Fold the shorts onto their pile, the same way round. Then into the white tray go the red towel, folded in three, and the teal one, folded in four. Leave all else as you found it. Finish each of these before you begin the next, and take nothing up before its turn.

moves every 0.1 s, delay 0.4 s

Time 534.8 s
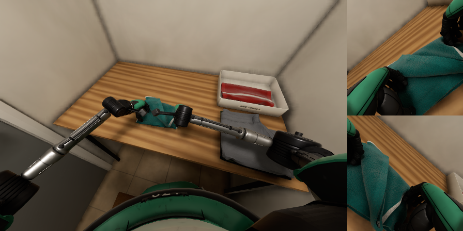C553 R503625341495600506512495599050t515514624i521579626m504579625r487579621l473582609e578580285 L458625348506600504470505405049t515485624i521421625m504421625r487420621l472418610e392581257 E493549

hold
Lt501501501
hold
Rt502499500
Ri500500501
Rt501503500m500499500r500496500l500496500 Lt501497500i500502500m500501500r500505500l500504499
R499506501t501511498i500496500m500497499r500495500l500494500 Lt501490499i500505500m500503500r500506500l500506499
Rt502518497i500492499m500495499 Lt501483497i500508499m500505499
Rt501518497i500490499m500494499r500497500l500497500 Lt501483497i500508499m500505499r500504500l500503500
Rt501515497i500490499m500493499r500496500l500496500 Lt501486497i500508499m500506499r500504500l500504500
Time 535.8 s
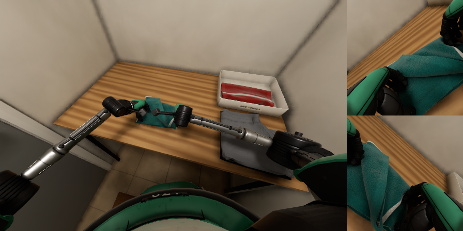C553 R503625341495600506512495599050t515515625i521579625m504579625r487579621l473581609e578580285 L458625348506600504470505405049t515485625i521421625m504421625r487421621l472419610e392581257 E493549

R498505502t500506499i500494500m500495500r500494500l500495500 Lt500496500i500504500r500505500l500505500
R498505502t500500501i500497500m500496500r500494500l500494500 Lt500501501m500504500r500505500l500505500
R499505502t499497501i500499500r500495500l500495500 L499506501t500504501r500504500l500504500
R499506502t499496501m500498500r500496500l500496500 Lt500505501m500502500r500503500l500504500
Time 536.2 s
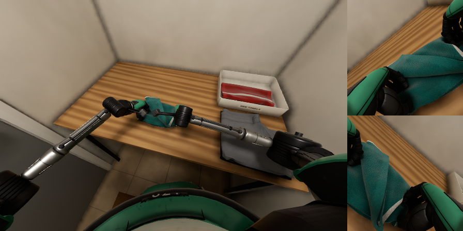C553 R503625341495600506512495599026t516531622i521571625m504574624r487574621l473575609e578580284 L458625348506600504470505405028t516470622i521429625m504425625r488427621l472425609e392581256 E493549

Rt499495501 Lt499505502m500502501r500503500
Rt499495502i500501501 L499507500t499506502i500499501r500502500
Rt499495502m500499501
R498507501t499494502m500500501
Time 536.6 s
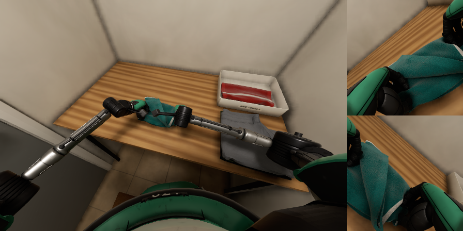C553 R503625341495600506512494599020t516533622i521568624m504569624r488566621l473568609e578581284 L458625348507600504470506405022t516468622i521432625m504429624r488433622l472432609e392581256 E493549

Rt499492501i500503500m500502500r500504500l500504501 Lt500508501i500497500m500499500r500496500l500496501
Rt500490501i500505500m500504500r500508500l500507501 Lt500510502i500495500m500498500r500493500l500493500
R499506500t500489501r500508500l500508500 Li500495500m500497500r500492500l500492500
Rt500489502i500505501m500503501 Lt500510501i500496500r500495500
Rt499489502 Lt499511501i500497500m500498500
R499507502t499489502i500503500m500502500 Lt499511501m500498500
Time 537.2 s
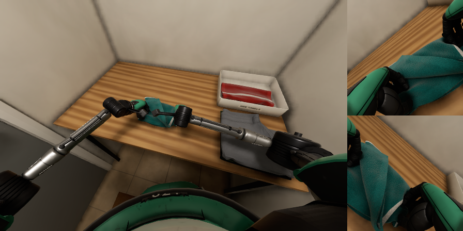C553 R503625341495600506512494599023t515531623i521568625m504570625r487567621l473569609e578581285 L458625348506600504470506405025t515471623i521431625m504429625r488433622l472431609e392581257 E493549

L498507500t499511502i500498501
R499507501t500500501i500498500m500499500r500495500l500494500 Lt500501501i500500501m500500501r500504500l500504500
Rt500507499i500494499m500497499r500493500l500493500 Lt501490499i500505499m500503500r500505500l500505500
Rt501514497i500491499m500495499 Lt502481496i500510498m500506499
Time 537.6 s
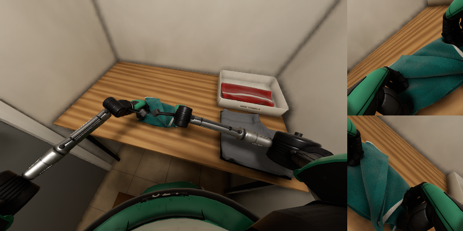C553 R503625341495600506512494599034t515524624i521573626m504573626r487573621l473576609e578581284 L458625348507600504470506405033t515475623i521427625m504427625r488427622l472424609e392581257 E493549

R499507501500501499500t501515496i500491498m500495499 Lt502479494i500510497m500506498r500503500l501503500
R499506502t501517495i500491498m500495499r500498500l500498500 L499506502t501483495i500510498m500507499r500503500l501504500
Rt500510498m500495500r500498500l500497500 Lt500493498i500505499r500504500l500504500
R499505502t500503500i500497500m500497500r500497500l500497500 L499506501t499500501i500503500m500503500l500504500
